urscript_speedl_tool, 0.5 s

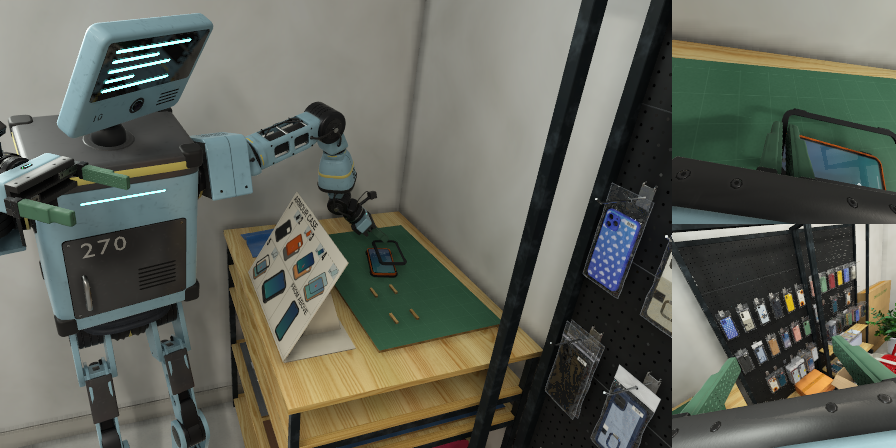R -318 317 665, 97 7 -25, -25 3 -97, 110. L 214 823 1541, 77 63 5, 11 -5 -99, 6. Base. Camera 884, 3 45 89, 100 -6 0

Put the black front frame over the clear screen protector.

speedl(in_tool([0.000, 0.000, 0.000, 0.00, 0.00, 0.00]), a=5) # right
rq_move(0) # right
speedl(in_tool([-0.037, -0.007, -0.010, -0.08, -0.01, 0.04]), a=5) # left
rq_move(254) # left
set_base([0.000, 0.000, 0.000])
